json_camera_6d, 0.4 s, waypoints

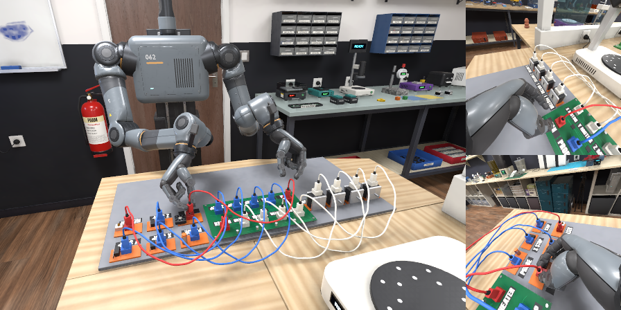R -117 128 685, 49 85 -18, -86 45 -25, 0, tips 10 37 122, 24 56 124, 6 45 63, -14 43 56. L 166 53 773, -16 95 -25, -97 -21 -15, 11, tips 17 -27 124, 25 -65 125, 6 -44 74, -13 -40 66. Base. Camera 444, -1 -91 -41
{"right": {"position": [-0.117, 0.128, 0.685], "rotation": [0.132, -0.279, -0.951, -0.859, 0.447, -0.250], "gripper": 0.000, "thumb": [0.010, 0.037, 0.122], "index": [0.024, 0.056, 0.124], "middle": [0.006, 0.045, 0.063], "ring": [-0.014, 0.043, 0.056]}, "left": {"position": [0.166, 0.053, 0.773], "rotation": [0.194, -0.214, -0.957, -0.967, -0.206, -0.150], "gripper": 0.011, "thumb": [0.017, -0.027, 0.124], "index": [0.025, -0.065, 0.125], "middle": [0.006, -0.044, 0.074], "ring": [-0.013, -0.040, 0.066]}, "base": [0.000, 0.000, 0.000]}

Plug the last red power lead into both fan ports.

{"right": {"position": [-0.118, 0.145, 0.688], "rotation": [0.138, -0.236, -0.962, -0.862, 0.450, -0.234], "gripper": 0.000, "thumb": [0.018, 0.061, 0.113], "index": [0.022, 0.035, 0.113], "middle": [0.006, 0.045, 0.063], "ring": [-0.013, 0.042, 0.057]}, "left": {"position": [0.166, 0.056, 0.772], "rotation": [0.199, -0.218, -0.955, -0.967, -0.201, -0.155], "gripper": 0.012, "thumb": [0.016, -0.027, 0.124], "index": [0.025, -0.066, 0.124], "middle": [0.006, -0.044, 0.074], "ring": [-0.013, -0.041, 0.066]}, "base": [0.000, 0.000, 0.000]}
